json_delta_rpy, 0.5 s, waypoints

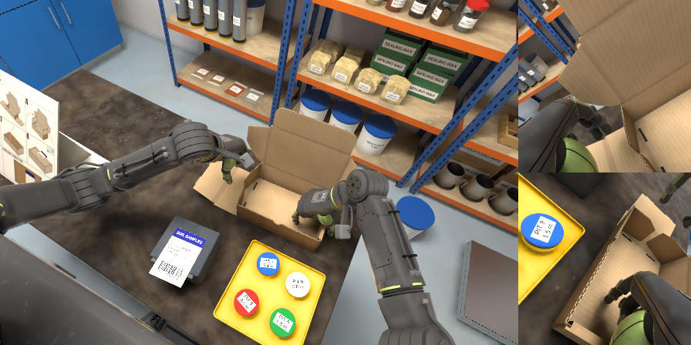R 475 -205 27, 1 -22 -98, -3 98 -22, 53, tips 15 -1 125, 15 90 126, 6 44 65, -10 42 58, -21 41 52. L 486 32 102, 1 -11 -99, -100 -4 -1, 50, tips 15 -14 125, 24 -79 126, 7 -79 125, -10 -40 66, -21 -39 59. Base. Camera 100 -181 702, 55 21 -81, 45 -89 7

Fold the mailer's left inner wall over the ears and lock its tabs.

{"right": {"position": {"x": -1.7, "y": -0.6, "z": -8.7}, "rotation": {"roll": -1.4, "pitch": 0.4, "yaw": 0.0}, "grip": 0.58, "thumb": {"thumb_x": -0.8, "thumb_y": -0.9, "thumb_z": -0.3}, "index": {"index_x": 0.0, "index_y": 5.5, "index_z": -0.7}, "middle": {"middle_x": 0.0, "middle_y": -0.1, "middle_z": 5.9}, "ring": {"ring_x": 0.1, "ring_y": -1.3, "ring_z": 4.8}, "little": {"little_x": 0.7, "little_y": -1.3, "little_z": 4.8}}, "left": {"position": {"x": 0.7, "y": 0.4, "z": -32.7}, "thumb": {"thumb_x": 0.1, "thumb_y": -0.1, "thumb_z": 0.0}, "index": {"index_x": 0.0, "index_y": 0.1, "index_z": 0.0}, "ring": {"ring_x": 0.0, "ring_y": 0.1, "ring_z": 0.0}, "little": {"little_x": 0.0, "little_y": -0.1, "little_z": -0.6}}, "base": {"forward": 0.1, "left": 0.0, "turn_left": 0.0}}
